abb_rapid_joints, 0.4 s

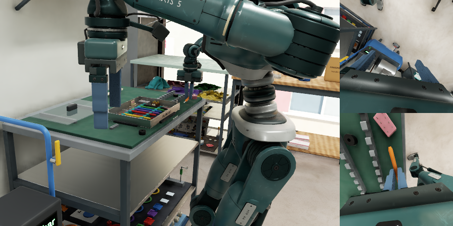R joints 81 117 -118 135 -114 62 128, 174 -429 888, 0 0 -100, -96 27 0, 9. L joints 18 86 -3 105 90 -105 16, 360 478 1089, 0 0 -100, 0 100 0, 110. Torso joints 459. Base. Camera 255 996 1251, 0 -95 -30, -100 -2 4
T_ROB_R: MoveAbsJ [80.8,116.7,-117.9,134.5,-114.1,61.9,128.5], vmax, fine, tool0;
T_ROB_R: g_MoveTo 8.6;
T_ROB_L: MoveAbsJ [17.7,85.8,-2.8,105.1,90.0,-105.4,15.9], vmax, fine, tool0;
T_ROB_L: g_MoveTo 110.0;
Set_torso [458.9];
Set_base [0.0,0.0,0.0];

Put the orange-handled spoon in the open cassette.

T_ROB_R: MoveAbsJ [85.3,110.9,-110.5,136.5,-107.6,71.7,144.5], vmax, fine, tool0;
T_ROB_R: g_MoveTo 0.0;
T_ROB_L: MoveAbsJ [18.1,85.6,-3.0,105.0,89.8,-105.7,15.9], vmax, fine, tool0;
